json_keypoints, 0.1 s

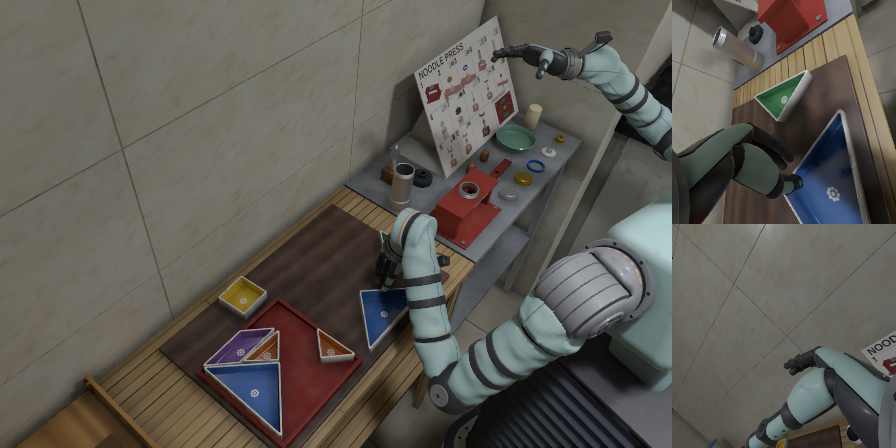R 492 -52 432, -20 98 6, 98 20 1, 81, tips 13 -10 103, 18 89 104, 3 90 105. L 404 301 62, -18 36 -92, -85 42 33, 18, tips 13 -24 105, 18 -54 106, 4 -54 105. Base. Camera -125 819 1015, 55 -40 -73, -55 -83 4
{"right": {"points": [515.8, -169.5, 424.4, 442.6, -62.2, 431.9, 541.1, -42.1, 432.5], "thumb": [12.6, -10.3, 103.3], "index": [17.8, 89.0, 104.3], "middle": [3.4, 89.6, 105.3]}, "left": {"points": [425.3, 257.4, 172.2, 387.8, 308.4, 68.5, 419.5, 292.7, 56.1], "thumb": [12.6, -24.2, 105.0], "index": [17.9, -54.3, 105.5], "middle": [3.6, -54.3, 105.4]}, "base": [0.0, 0.0, 0.000]}

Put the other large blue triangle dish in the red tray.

{"right": {"points": [515.9, -169.3, 424.4, 442.6, -62.1, 431.8, 541.1, -41.9, 432.5]}, "left": {"points": [425.2, 257.7, 156.7, 392.4, 306.3, 51.1, 414.8, 295.2, 42.4], "thumb": [12.6, -31.2, 105.0], "index": [17.9, -48.3, 105.5], "middle": [3.6, -49.3, 105.4]}, "base": [0.1, -0.1, 0.000]}
